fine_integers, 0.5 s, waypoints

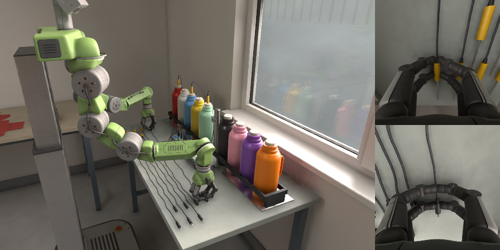R 467 -383 -4, 0 0 -100, 100 -1 0, 0, tips 19 -6 129, 18 4 129, -18 10 128, -18 -10 128. L 475 437 15, 0 0 -100, -100 2 0, 2, tips 18 7 146, 18 -10 146, -18 -12 146, -18 12 146. Base. Camera -20 -1279 791, 39 83 -39, 91 -42 -1
46728,-38253,-380,22330,22067,17,0,1853,-615,12919,1842,403,12943,-1842,1016,12842,-1842,-1025,12845,47519,43663,1464,22010,-22389,-4,158,1828,740,14643,1842,-1018,14626,-1842,-1247,14643,-1842,1245,14639,0,0,0

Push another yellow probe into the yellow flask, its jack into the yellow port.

47791,-35584,4159,23157,22085,1643,0,1848,1369,11305,1842,-2596,10228,-1842,-1880,10537,-1842,1877,10538,48427,41543,6785,22054,-21655,1543,0,1825,107,14335,1842,-122,14213,-1842,-235,14274,-1842,178,14252,-7,-6,0
